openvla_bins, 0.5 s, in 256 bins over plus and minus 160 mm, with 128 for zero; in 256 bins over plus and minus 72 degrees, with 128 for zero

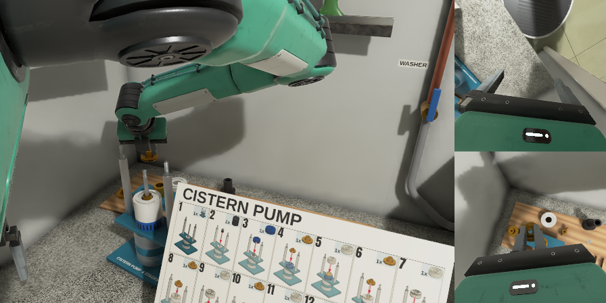R -202 -5 990, -4 46 89, 100 -3 6, 16. L -387 204 602, 0 89 46, -93 16 -32, 110. Base. Camera 1402, 0 -89 -46

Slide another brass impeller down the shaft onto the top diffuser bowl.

153 116 41 128 145 137 0 128 128 128 128 128 128 255 128 128 128
